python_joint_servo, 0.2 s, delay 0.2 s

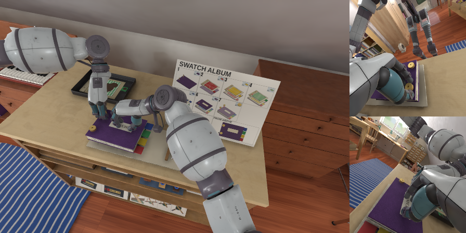R joints 88 37 -59 95 107 -66 -54, 696 1 99, -4 28 -96, -13 95 28, 26, tips 22 35 153, 30 81 154, 6 81 154. L joints 113 34 -91 78 121 -94 -105, 722 125 94, 0 0 -100, 86 51 0, 19, tips 21 -36 154, 34 -76 155, 9 -77 154. Torso joints 405. Base. Camera 369 -301 672, 61 19 -77, 37 -92 7
right.servo_j([1.530, 0.642, -1.036, 1.656, 1.862, -1.159, -0.937])
right.gripper.move(0.026)
right.move_thumb(0.022, 0.035, 0.153)
right.move_index(0.030, 0.081, 0.154)
right.move_middle(0.006, 0.081, 0.154)
left.servo_j([1.980, 0.591, -1.586, 1.362, 2.118, -1.646, -1.832])
left.gripper.move(0.019)
left.move_thumb(0.021, -0.036, 0.154)
left.move_index(0.034, -0.076, 0.155)
left.move_middle(0.009, -0.077, 0.154)
torso.move(0.405)
base.move(0.000, 0.000, 0.000)

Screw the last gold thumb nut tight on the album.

right.servo_j([1.520, 0.641, -1.036, 1.649, 1.865, -1.155, -0.950])
right.gripper.move(0.032)
right.move_thumb(0.021, 0.028, 0.154)
right.move_index(0.030, 0.082, 0.155)
right.move_middle(0.006, 0.082, 0.154)
left.servo_j([1.978, 0.790, -1.601, 1.596, 2.057, -1.130, -1.113])
left.gripper.move(0.029)
left.move_thumb(0.021, -0.031, 0.153)
left.move_index(0.034, -0.083, 0.155)
left.move_middle(0.009, -0.082, 0.154)
